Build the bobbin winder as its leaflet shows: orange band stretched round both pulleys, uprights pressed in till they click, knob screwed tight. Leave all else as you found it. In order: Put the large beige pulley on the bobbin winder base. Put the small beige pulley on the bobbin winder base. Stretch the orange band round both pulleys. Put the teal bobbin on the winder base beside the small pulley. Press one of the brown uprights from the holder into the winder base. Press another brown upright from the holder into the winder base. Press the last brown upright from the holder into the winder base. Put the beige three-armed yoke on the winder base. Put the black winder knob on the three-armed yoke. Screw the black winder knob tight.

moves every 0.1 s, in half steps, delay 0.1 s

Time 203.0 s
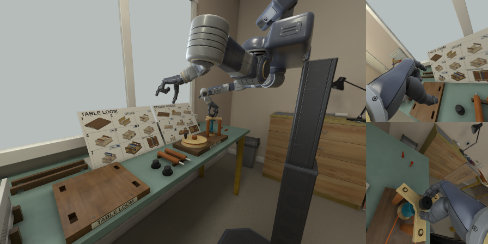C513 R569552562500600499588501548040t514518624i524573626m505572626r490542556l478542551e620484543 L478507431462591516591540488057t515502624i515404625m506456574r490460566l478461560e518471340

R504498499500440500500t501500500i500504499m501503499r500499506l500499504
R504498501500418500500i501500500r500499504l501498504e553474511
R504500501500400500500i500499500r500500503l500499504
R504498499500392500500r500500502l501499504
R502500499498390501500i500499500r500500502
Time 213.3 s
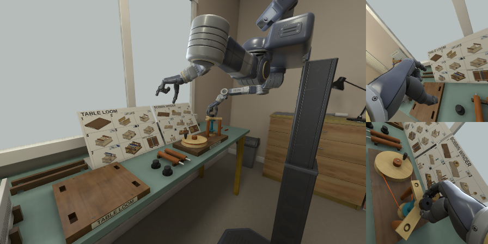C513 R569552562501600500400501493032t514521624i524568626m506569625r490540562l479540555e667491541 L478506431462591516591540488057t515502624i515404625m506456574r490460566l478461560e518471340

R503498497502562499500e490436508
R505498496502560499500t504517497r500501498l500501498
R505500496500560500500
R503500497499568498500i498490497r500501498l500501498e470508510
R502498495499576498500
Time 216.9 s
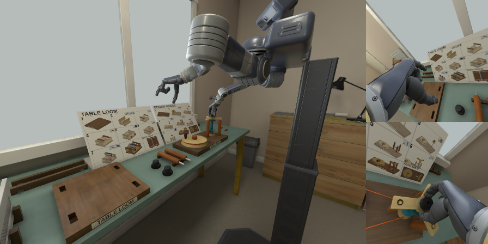C513 R569553562502600500450501586046t515517624i523577625m506577626r490541565l478540558e653472545 L478507431462591516591540488057t515502624i515404625m506456574r490460566l478461560e518471340

R502498499498422501500l501500501e521454486
R501496502499438503500e512472492
R499496504501450502500
R501498504500452500500e519534500
R500498500500450500500e530578500
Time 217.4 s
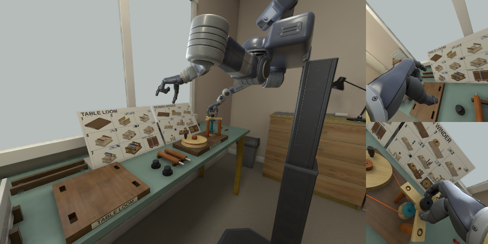C513 R569552562501600500408501539045t515517624i523577625m506577626r490541566l479540559e662465542 L478507431462591516591540488057t515502624i515404625m506456574r490460566l478461560e517471340

R501498497501444502500e533616497
R504498499501436502500e511628494
R502498499500432500500e485618493
R502502499500420500500e451588500
R503504497501402497500
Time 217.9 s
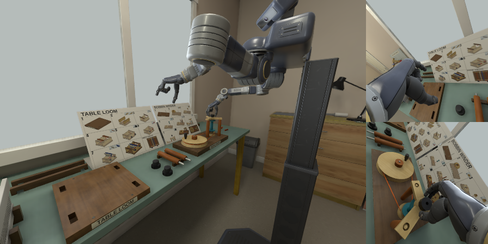C513 R569552562500600500402500482045t515517624i523577625m506577626r490541566l479540559e666493541 L478506431462591516591540488057t515502624i515404625m506456574r490460566l478461560e518471340

R501500497502392499500
R499498498500390500500
R501498497500400500500e387466516
R503496497502418499500i500499500m500499500
R504494499502444499500t500505500i500495500m500495500
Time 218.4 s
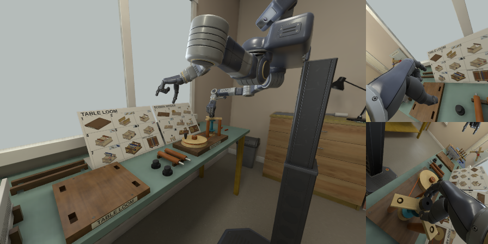C513 R569553562500600500459500409045t515517624i523577625m506577626r490541566l479540559e641496545 L478507431462591516591540488057t515502624i515404625m506456574r490460566l478461560e517471340

R503496497502468499500m500494500
Ri500495500m500494500
R502500499500506500500t500499500i500495500m500494500
R502500499500528500500i500495500m500494500e524502502
R502500499500550500500i500495500m500499500
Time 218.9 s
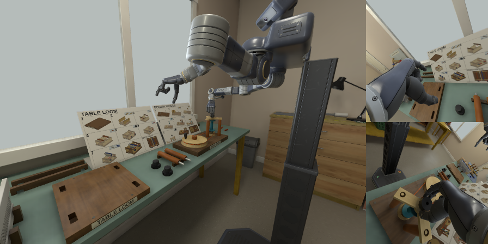C513 R569552562500600500474500404036t515519625i523570626m506569626r490541566l479540559e632494545 L478507431462591516591540488057t515502624i515404625m506456574r490460566l478461560e518471340

R504500499502574499500t500506499i500498499m500498498r500500499
R504500501502598499500t501513498i500496499m500495498r500500497l500500498e605518491
R503500503500608500500t502519496i499493498m500492497
R504498501501608502500i499492498m500491497r500500497l501500497e597500479
R504498499501598502500t502517497i499490498m500489497r500500497e579474483
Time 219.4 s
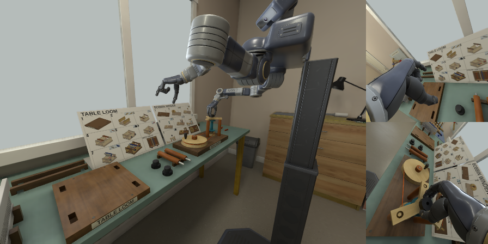C513 R569553562502600500416502445033t515521624i524569625m506569625r490541564l478540558e655497543 L478507431462591516591540488057t515502624i515404625m506456574r490460566l478461560e518471340

R501498497501582502500l501501498
R503498497501572502500r500500497l500500498e533450497
R503498497500568500500l500500498
R504498499500564500500e500434506
R503500497500562500500t503517496i498491497r500501497l500501498
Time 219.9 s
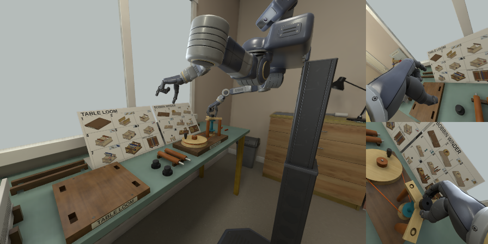C513 R568552562501600500402501520032t514521624i525568626m507569626r490540560l479540554e669486541 L478507431462591516591540488057t515502624i515404625m506456574r490460566l478461560e518471340

R505500496502560499500
R505500496501564497500
R503500497500574500500m499489496r500501498l500501498
R502498495500580500500
R502498495500590500500e427526517
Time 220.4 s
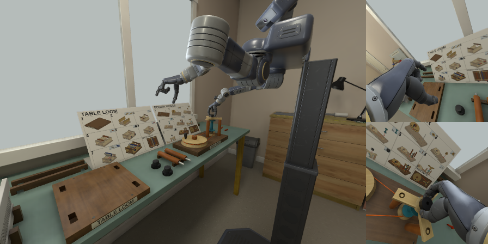C513 R569553563500600499432501574032t515522624i524569625m507569626r490542557l478541552e664481543 L478507431462591516591540488057t515502624i515404625m506456574r490460566l478461560e518472340

R502500495502604499500
R501498496501610497500e390526513
R501498496499610498500
R501498496499612498500e394532494
R502498495499610498500e399510490
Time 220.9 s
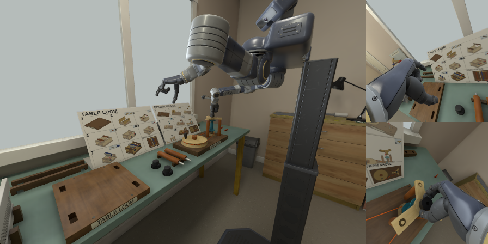C513 R569553563499600499532501595032t515522624i524569625m506569626r490542556l478542551e641489546 L478507431462591516591540488057t515502624i515404625m506456574r490460566l478461560e518471340

R502500493501596497500e412480490
R500498494501576497500e431468490
R501498496499552498500e451470492
R501498496500530500500
R501498496500514500500
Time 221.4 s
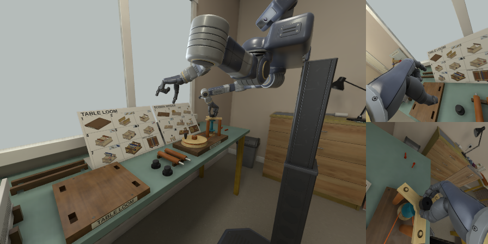C513 R569553563500600500587500550032t516522624i524569625m506569626r490542556l478542551e621486544 L478507431462591516591540488057t515502624i515404625m506456574r490460566l478461560e518471340

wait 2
Rt501514497i499491498m500491497r499501500
Rt500506499i499496499m500496499r500501500
R499498496500502500500t500499500i500501500m500501500r500499500
Rt500498500i500502500m500502500r500499500
R501498496500492500500t500497500i500503500m500503500
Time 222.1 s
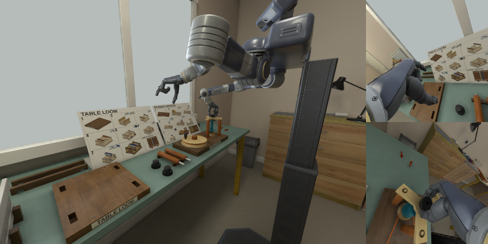C513 R569553563500600500589500545034t516521624i524570625m506570626r490542556l478542551e620486543 L478507431462591516591540488057t515502624i515404625m506456574r490460566l478461560e518471340

R501498497500480500500t500496500i500503500m500503500e505486502
R502498499500460500500i499505500m500506499r500500503l500499503
R502498499500438500500r500499503
R504498499500416500500t499499500m500503500r500499507l501498506e553474511
R504498501500400500500t499500500l500499503
